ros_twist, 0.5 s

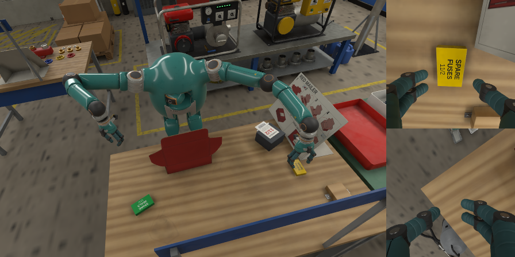R 381 -373 966, 1 0 -100, 45 89 0, 32, tips 0 -25 145, 12 24 147, -12 24 146. L 631 556 858, 21 1 -98, -3 100 0, 69, tips 0 44 145, 12 -43 147, -12 -43 146. Base. Camera 1159 2 1812, -68 4 -73, 14 99 -8

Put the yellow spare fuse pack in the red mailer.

right_twist: {linear: {x: 0.000, y: 0.000, z: 0.000}, angular: {x: 0.00, y: 0.00, z: 0.00}}
right_gripper: {position: 0.032}
right_thumb: {thumb_x: 0.000, thumb_y: 0.000, thumb_z: 0.000}
right_index: {index_x: 0.000, index_y: 0.000, index_z: 0.000}
right_middle: {middle_x: 0.000, middle_y: 0.000, middle_z: 0.000}
left_twist: {linear: {x: 0.000, y: 0.000, z: -0.063}, angular: {x: 0.00, y: 0.00, z: 0.00}}
left_gripper: {position: 0.069}
left_thumb: {thumb_x: 0.000, thumb_y: -0.001, thumb_z: 0.000}
left_index: {index_x: 0.000, index_y: 0.002, index_z: 0.000}
left_middle: {middle_x: 0.000, middle_y: 0.002, middle_z: 0.000}
cmd_vel: {linear: {x: 0.000, y: 0.000}, angular: {z: 0.000}}
